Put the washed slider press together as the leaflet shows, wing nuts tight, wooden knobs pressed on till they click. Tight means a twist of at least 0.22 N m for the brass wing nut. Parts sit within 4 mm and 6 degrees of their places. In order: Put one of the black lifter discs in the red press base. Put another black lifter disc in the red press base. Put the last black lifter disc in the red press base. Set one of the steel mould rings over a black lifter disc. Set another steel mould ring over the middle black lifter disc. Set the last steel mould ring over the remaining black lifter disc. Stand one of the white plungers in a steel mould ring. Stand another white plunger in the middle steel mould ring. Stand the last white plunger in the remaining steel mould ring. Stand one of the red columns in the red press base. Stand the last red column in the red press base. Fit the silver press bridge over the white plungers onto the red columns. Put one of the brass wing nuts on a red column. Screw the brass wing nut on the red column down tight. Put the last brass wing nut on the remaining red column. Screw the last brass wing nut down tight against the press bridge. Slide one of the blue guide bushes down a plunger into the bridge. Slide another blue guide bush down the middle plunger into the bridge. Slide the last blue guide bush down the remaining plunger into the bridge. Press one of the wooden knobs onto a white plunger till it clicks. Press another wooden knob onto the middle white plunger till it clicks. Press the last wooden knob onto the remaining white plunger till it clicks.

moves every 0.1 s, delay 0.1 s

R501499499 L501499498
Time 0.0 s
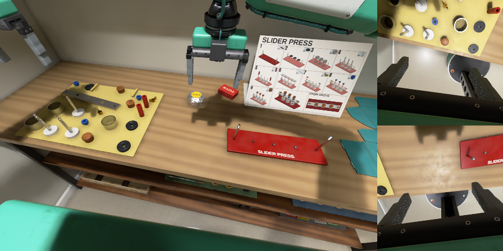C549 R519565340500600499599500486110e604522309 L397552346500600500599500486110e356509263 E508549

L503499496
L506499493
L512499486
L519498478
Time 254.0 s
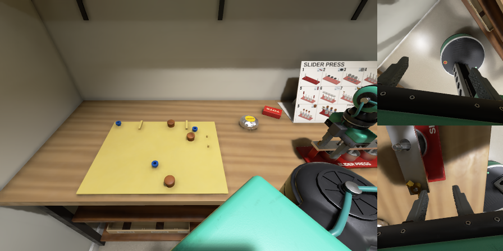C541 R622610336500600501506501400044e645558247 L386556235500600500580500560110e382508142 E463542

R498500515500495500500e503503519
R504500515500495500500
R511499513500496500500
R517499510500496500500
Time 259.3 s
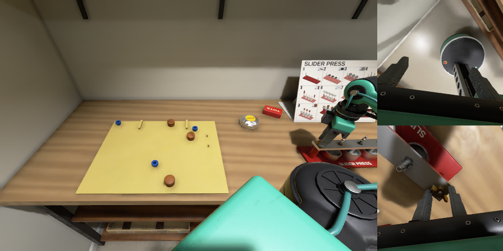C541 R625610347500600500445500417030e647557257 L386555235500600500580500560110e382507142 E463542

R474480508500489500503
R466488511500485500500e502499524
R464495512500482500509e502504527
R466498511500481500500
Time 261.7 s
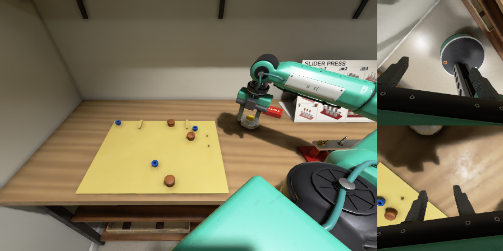C541 R559605370500600500585500448047e635558319 L386555235500600500580500560110e383507142 E463542

R477503507500482500500
R477504507500481500500
R477504507501481500500
R476504507501482500500
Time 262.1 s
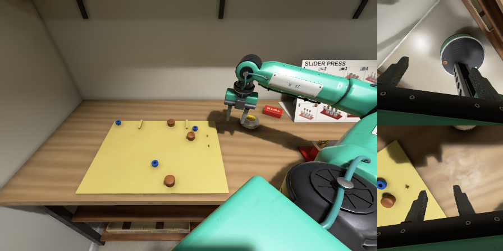C541 R548607373500600499597500474047e629560329 L386555235500600500580500560110e383507142 E463542

R475505507500482500500
R475506508500481500500
R474506508501481500500
R472506508501482500500
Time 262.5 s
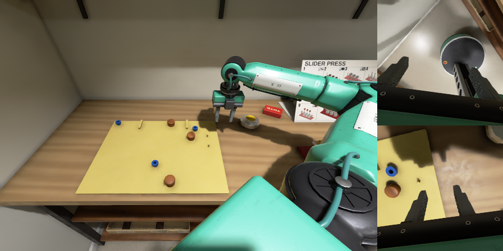C541 R538609377500600500600500502047e621562339 L386555234500600500580500560110e383507142 E463542

R471508509500482500500e476503523
R469509510500481500500
R467509510501482500500
R467511510500483500500
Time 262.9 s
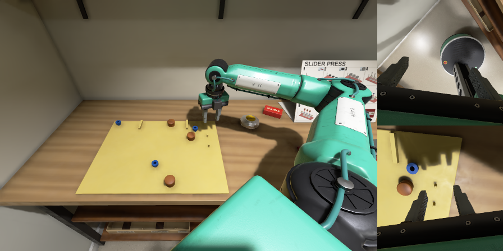C541 R525613382500600500595500531047e610564348 L386555234500600500580500560110e383507142 E463542

R471513510500486500500
R476514507501490501500
R484512504501494501500
R492508502500497500500
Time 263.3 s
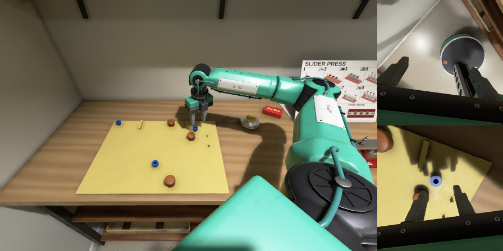C541 R512619386500600500586500550047e599567356 L387555234500600500580500560110e383507141 E463542

R497504501500498500500
R499501500
hold
hold
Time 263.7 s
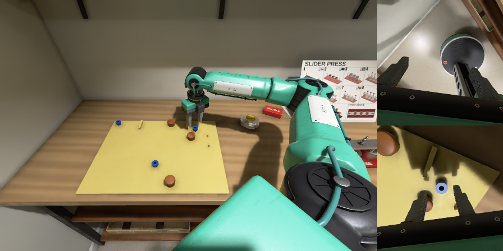C541 R509622387500600500585500553047e596568357 L387555234500600500580500560110e383507141 E463542

R501500498500502500500
R502502498500504500500
R502506498500507500500
R503510498500509500500
R503513498500508500500
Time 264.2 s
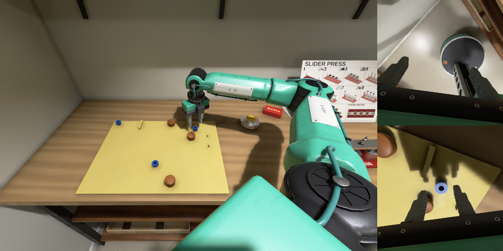C541 R510624387500600500588500548047e597569357 L387555234500600500580500560110e383507141 E463542

R502515498500505500500
R501511499
R500505500
R500501499
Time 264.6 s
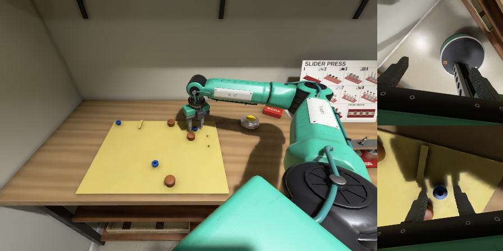C541 R510629386500600500591500541047e597570356 L386555234500600500580500560110e383507141 E463542

hold
R501499499501500500467
hold
R501500499
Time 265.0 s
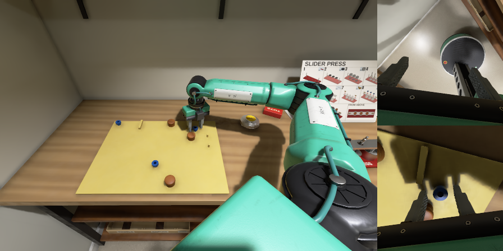C541 R510630386500600500591500541047e597571356 L387555234500600500580500560110e383507141 E463542

hold
hold
hold
hold
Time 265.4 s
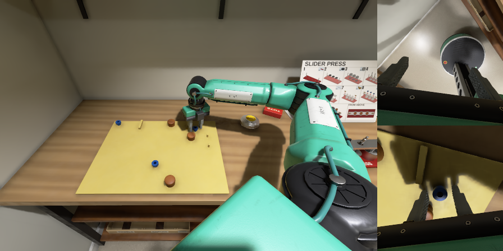C541 R510630386501600500591499541031e598571356 L387555234500600500580500560110e383507141 E463542

hold
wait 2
R501493499
R503485499
R513477497500502500500
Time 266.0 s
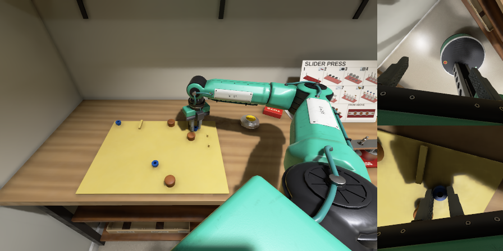C541 R511629386500600500591499541024e598570356 L387555234500600500580500560110e383507141 E463542

R525473494500503500500
R538474491500505501500
R546477490499507500500
R549479490499508500500
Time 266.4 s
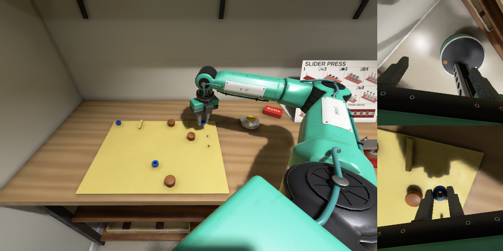C541 R521619384500600501593500536024e607566351 L387555234500600500580500560110e383507141 E463542

R549481490500509500500
R550482489500510500500
R550482489500510499500
R551483489500511499500e529493463
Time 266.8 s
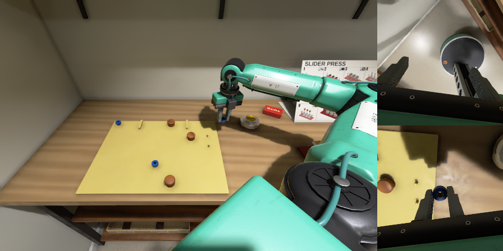C541 R542611380499600500597500523024e623561336 L386555234500600500580500560110e383507141 E463542

R551484489499511500500e528497461
R551485489499512500500
R551485489500513500500
R551486489500513499500
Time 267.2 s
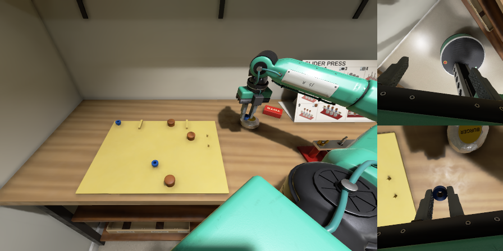C541 R564603375499600500600501506024e636559318 L386555235500600500580500560110e383507142 E463542

R552487489500513499500
R552489489500513500500e514498460
R552489489500514500500e511501463
R552490489500514499500e509501465
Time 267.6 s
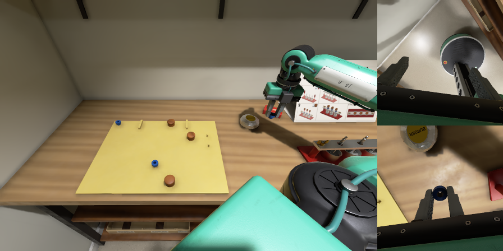C541 R587598371500600500599500486024e644557299 L386555235500600500580500560110e383507142 E463542

R552491489500514499500e507497466
R552493488500514500500e505484464
R553493488500514500500
R553493488500514500500
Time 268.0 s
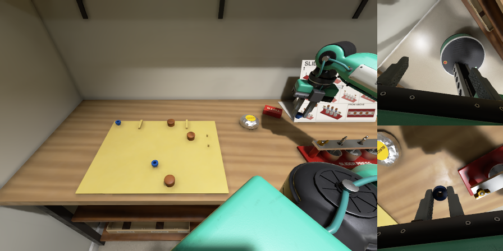C541 R610595366500600500594500465024e647555283 L386555235500600500580500560110e382507142 E463542

R552495488500513499500
R552496489500513499500
R553497489500512500500e500499483
R553498488500512500500e500501485
